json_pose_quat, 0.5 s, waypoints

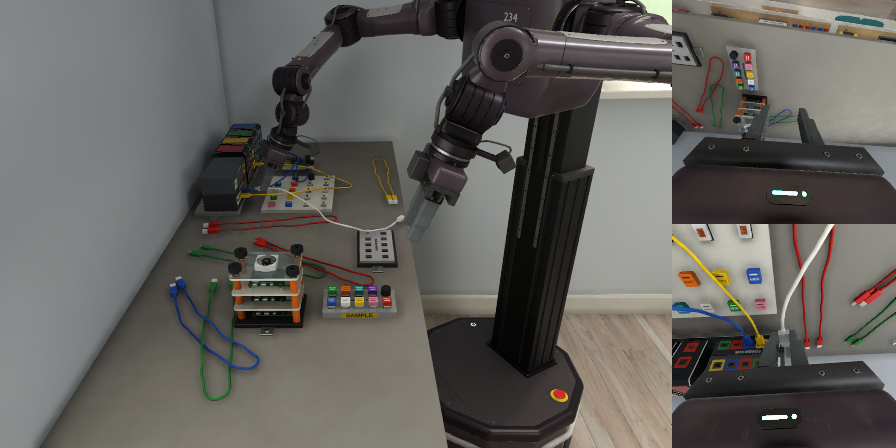R 580 -331 91, 36 -19 -91, 45 89 0, 15. L 555 294 249, 34 -17 -93, 47 88 1, 40. Base. Camera 989 882 640, -40 -79 -47, -88 47 -3
{"right": {"position": [0.580, -0.331, 0.091], "rotation": [0.203, 0.226, 0.951, -0.051], "gripper": 0.015}, "left": {"position": [0.555, 0.294, 0.249], "rotation": [0.187, 0.239, 0.952, -0.044], "gripper": 0.040}, "base": [0.000, 0.000, 0.000]}

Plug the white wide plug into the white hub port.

{"right": {"position": [0.606, -0.372, 0.044], "rotation": [0.204, 0.253, 0.944, -0.054], "gripper": 0.000}, "left": {"position": [0.556, 0.293, 0.248]}}
